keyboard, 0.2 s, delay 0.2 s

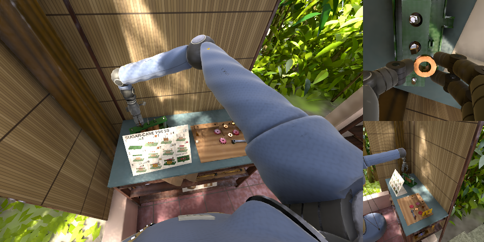R -317 653 622, 0 100 0, 48 0 -88, 24, tips 0 -24 176, 15 23 177, -15 22 178. Base. Head -13 46. Camera 870, 0 72 69, 100 0 0

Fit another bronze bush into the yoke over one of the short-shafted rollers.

> f3 w10 x14
